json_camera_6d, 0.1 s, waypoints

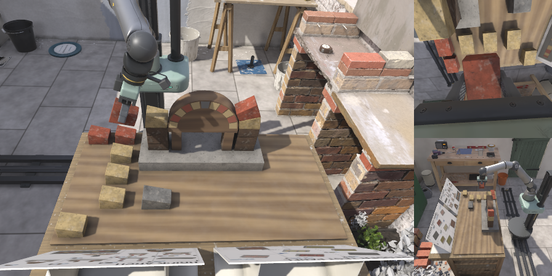R -252 -79 870, -39 69 61, 6 68 -73, 56. Base. Camera 858, 7 -71 -70
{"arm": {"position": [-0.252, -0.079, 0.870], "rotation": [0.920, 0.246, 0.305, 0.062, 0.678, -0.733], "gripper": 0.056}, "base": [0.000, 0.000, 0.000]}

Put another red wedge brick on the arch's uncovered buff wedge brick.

{"arm": {"position": [-0.201, -0.112, 0.894], "rotation": [0.932, 0.225, 0.284, 0.064, 0.670, -0.740], "gripper": 0.046}, "base": [0.000, 0.000, 0.000]}
